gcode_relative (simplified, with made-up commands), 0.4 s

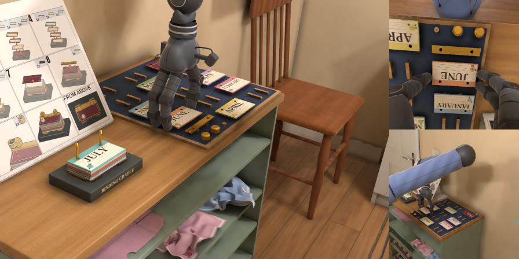R 634 -126 829, 0 1 -100, 20 98 1, 100, tips 0 -62 176, 15 61 178, -15 61 178. Camera 264 880 1346, 27 -84 -46, -94 -34 7

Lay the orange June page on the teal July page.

G91 G1 X0.0 Y0.0 Z0.0 A0.0 B0.0 C0.0 S81.0
M100 (thumb) 0.0 7.3 1.0
M100 (index) 0.0 -6.2 0.2
M100 (middle) 0.0 -6.0 0.3
